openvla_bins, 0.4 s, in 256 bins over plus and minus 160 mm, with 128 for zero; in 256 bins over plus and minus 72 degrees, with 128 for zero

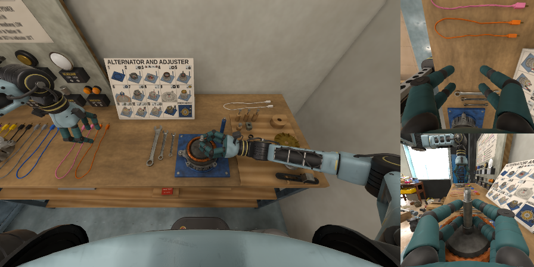R 11 37 537, -99 -12 7, 14 -81 57, 15, tips 18 -15 130, 19 16 131, -19 16 131, -19 -14 131. L -415 0 516, 0 58 82, -1 -82 58, 44, tips 19 30 131, 19 -30 131, -19 -30 131, -19 30 131. Base. Head 0 54. Camera 579, 0 -58 -81

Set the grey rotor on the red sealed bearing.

153 128 124 128 128 128 96 128 118 129 128 138 128 128 137 128 128 118 128 128 128 128 128 128 128 99 128 128 128 128 128 128 128 128 128 128 128 128 128 128 128 128 128
